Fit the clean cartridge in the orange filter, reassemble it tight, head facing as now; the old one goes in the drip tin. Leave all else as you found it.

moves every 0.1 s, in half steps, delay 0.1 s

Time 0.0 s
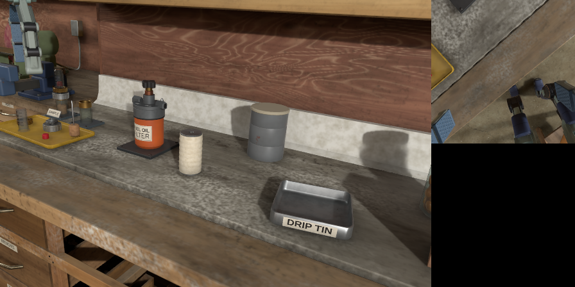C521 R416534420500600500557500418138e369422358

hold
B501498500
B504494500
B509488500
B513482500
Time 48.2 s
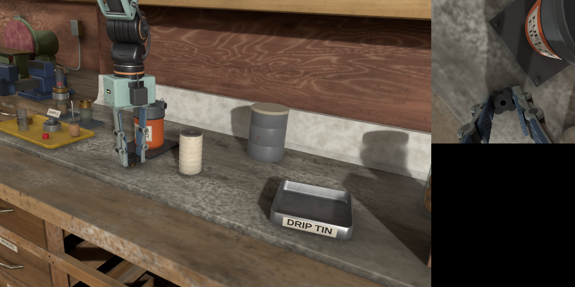C521 R459584438500600500578500563029e446452377

hold
hold
hold
hold
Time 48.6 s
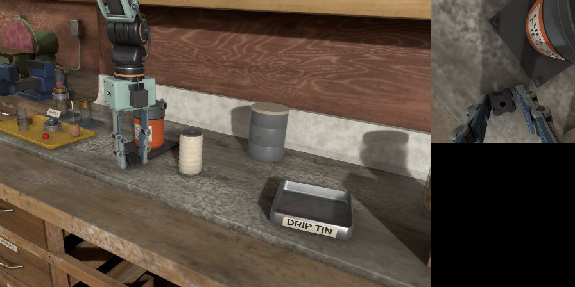C521 R460585438500600500578500563047e446453377

hold
R500488500
R500466500
R500438502500498500500
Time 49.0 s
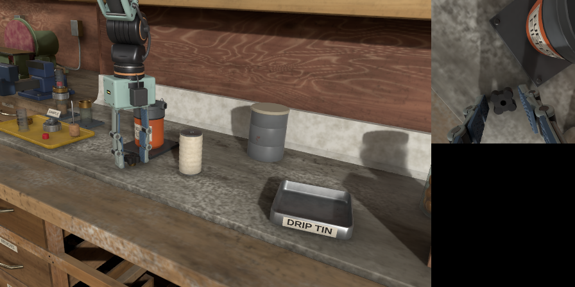C521 R459584438500600500578500563048e446452377

R500414502500492500500
R501400506500488500500
R502396510500486500500
R503400516498484500503
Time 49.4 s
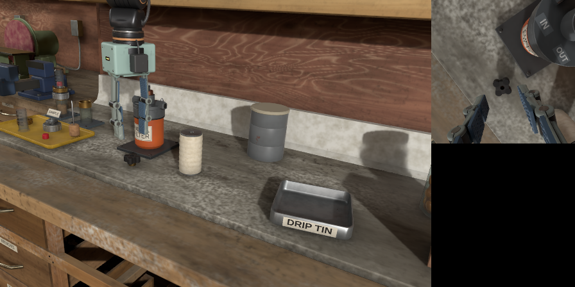C521 R460565439500600501574499568048e443444370

R505402523498484500500
R506408538498484500500
R507418552500486500500
R511434569500486500500
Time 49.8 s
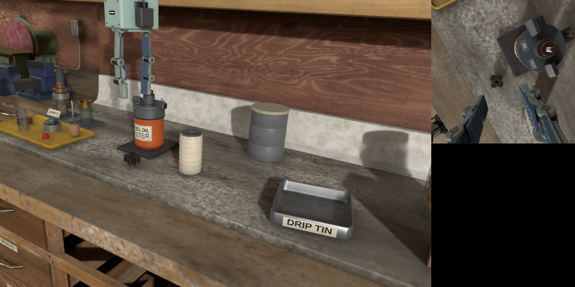C521 R461543445500600500565500576051e440440366

R514450583500484500500
R514476583500484500500
R513506571500484500500
R509538549500486500500
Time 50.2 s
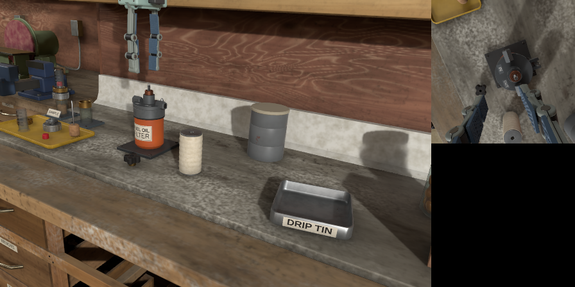C521 R463534462500600500556500583051e442449376

R504570528502490500500
R503578512502494500500
R501564504
R500546502
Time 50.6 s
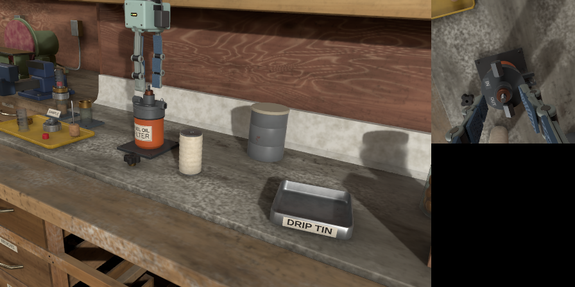C521 R464548467500600500550501587051e444458383

R500532500
R500520500
R502508500
hold
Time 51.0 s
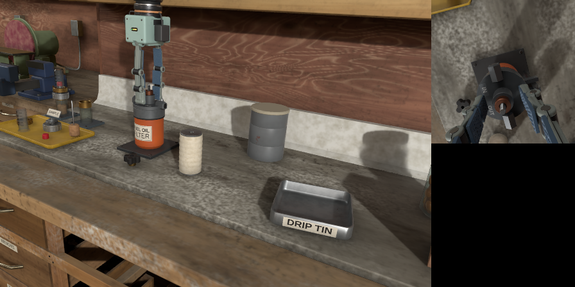C521 R464554467500600500550500587051e445460384

R500500500
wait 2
R500500500500500500460
R500500500500500500460
R500500500500500500460
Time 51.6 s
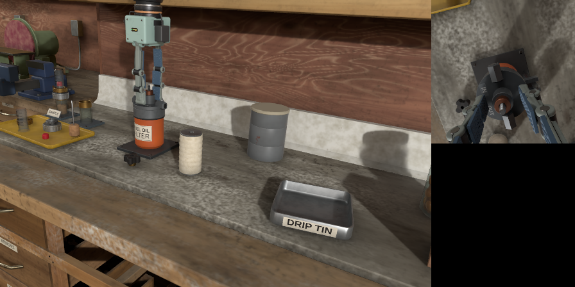C521 R464554467500600500550500587045e445460384

R500500500500500500460
hold
hold
hold
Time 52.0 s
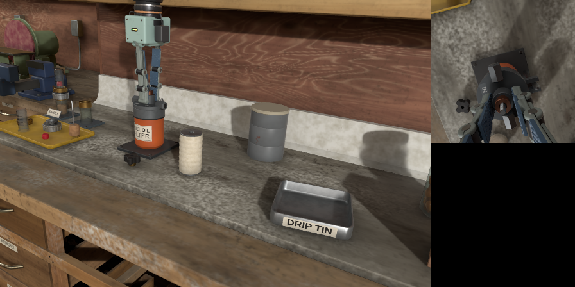C521 R464554467500600500550500587028e445460384

hold
R500478500
R500454500
R500428500
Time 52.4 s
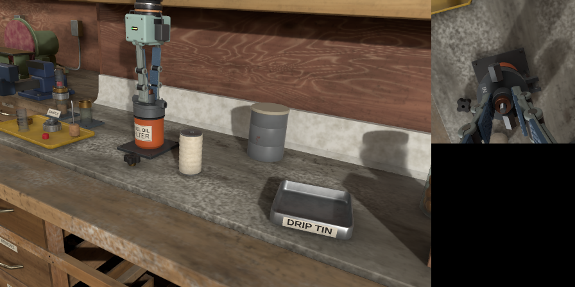C521 R465552467500600500550500587028e445460384

R500416500
R498420500
R498432500
R496452501
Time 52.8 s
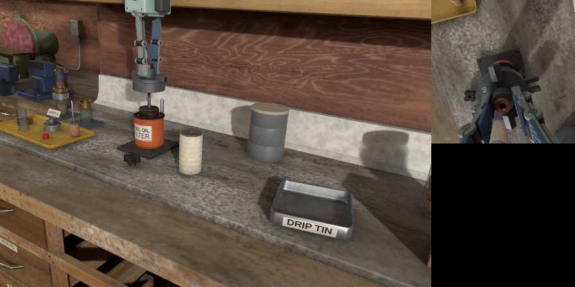C521 R464537467500600500550500587028e443456382

R491466504
R474480512
R457490519
R438500528
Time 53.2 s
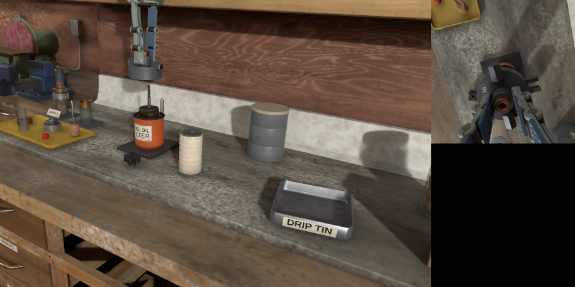C521 R461531469500600500550500586028e441455383

R427506532
R431522529
R442542525
R457568519
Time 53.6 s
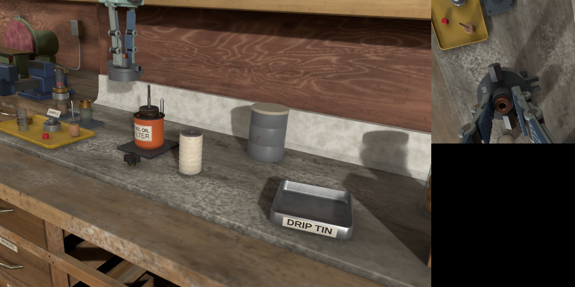C521 R446535476500600500550500587028e435458388

R466584515
R473596510
R483596506
R490594502
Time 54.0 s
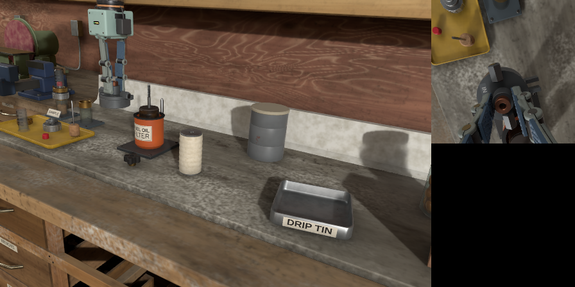C521 R439555479500600500550500587028e433464393

R494586501
R498568500
R500546500
R500528498
